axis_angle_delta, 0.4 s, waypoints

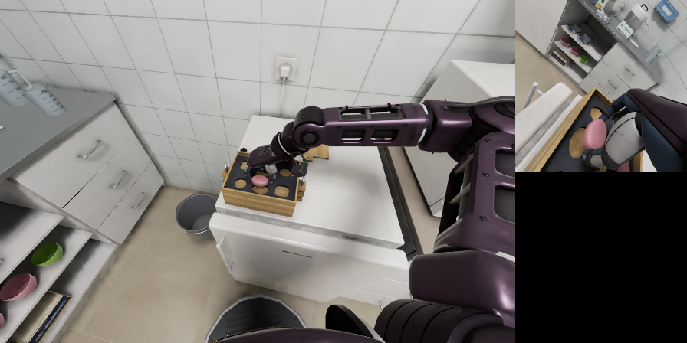R 431 -73 113, 0 0 -100, 38 92 0, 27, tips 12 12 104, 12 66 105, 6 37 53, -9 35 47, -18 35 43. Base. Camera 127 -15 513, 63 -11 -77, -17 -99 0

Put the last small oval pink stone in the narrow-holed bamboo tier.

position: 0.0 0.1 -0.2; rotation: 0.39 -0.90 -0.18 0.2; gripper: 1.2; thumb: 0.2 1.3 -0.2; index: 0.1 -1.2 -0.2; middle: 0.0 0.0 0.0; ring: 0.0 0.0 0.0; little: 0.0 0.0 0.1
base: 0.0 0.0 0.0
